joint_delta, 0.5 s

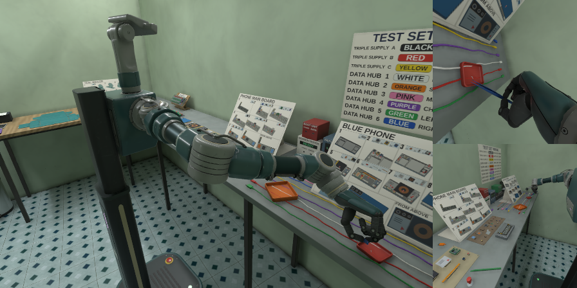R joints 101 100 -118 82 -148 69 -124, 292 -776 77, -40 -37 -84, 47 -87 16, 0, tips 18 37 106, 19 53 108, 6 43 71, -10 41 63, -22 39 57. Torso joints 694. Base. Camera -271 -901 565, 57 72 -39, 77 -64 -5

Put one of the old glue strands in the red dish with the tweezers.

R443473534769514788716500t500501499i500499500m500500501r500500501l501500501 B500500500
